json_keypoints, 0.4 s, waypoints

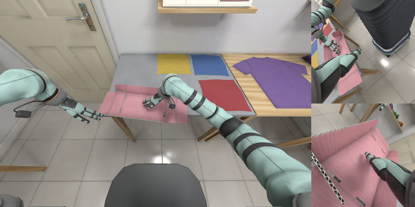R 492 -15 770, 7 -24 -97, 16 96 -22, 26, tips 47 87 63, 23 121 81, 4 130 84. L 378 339 863, -2 37 -93, -4 93 37, 26, tips 47 -87 62, 23 -120 81, 3 -130 84. Base. Head 0 45. Camera 179 1 1280, 54 0 -84, 0 -100 0
{"right": {"points": [483.9, 13.5, 886.4, 488.8, -36.8, 775.2, 496.1, 7.0, 765.0], "thumb": [47.0, 87.2, 62.6], "index": [22.6, 120.9, 81.1], "middle": [3.7, 129.7, 84.2]}, "left": {"points": [380.1, 294.8, 974.7, 377.0, 360.4, 871.7, 378.9, 318.1, 854.8], "thumb": [46.9, -87.0, 62.0], "index": [22.9, -120.2, 81.3], "middle": [3.3, -130.3, 84.3]}, "base": [0.0, 0.0, 0.000], "head": [0.001, 0.787]}

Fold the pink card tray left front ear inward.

{"right": {"points": [484.4, 16.3, 880.1, 489.4, -31.0, 768.9, 494.1, -1.8, 760.9], "thumb": [47.1, 87.4, 62.8], "index": [22.6, 120.8, 81.2], "middle": [8.7, 119.7, 94.2]}, "left": {"points": [385.3, 302.3, 942.3, 384.0, 368.5, 839.7, 384.6, 326.1, 822.5], "thumb": [46.9, -86.8, 62.7], "index": [23.0, -119.9, 82.1], "middle": [3.2, -130.5, 84.3]}, "base": [-0.1, 0.0, 0.000]}
